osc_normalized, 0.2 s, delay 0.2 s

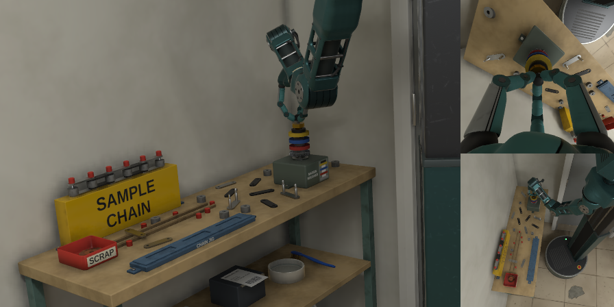R 261 -452 196, 0 -1 -100, 34 94 -1, 10, tips 0 -12 151, 13 7 151, -11 7 150. Base. Camera -13 1513 571, 23 -94 -23, -97 -22 -8

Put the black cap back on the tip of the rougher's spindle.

[-0.003, 0.000, -0.021, 0.000, 0.000, 0.000, 0.54, 0.000, 0.000, 0.000, 0.000, 0.000, 0.000, 0.000, 0.000, 0.000, 0.000, 0.000, 0.000]
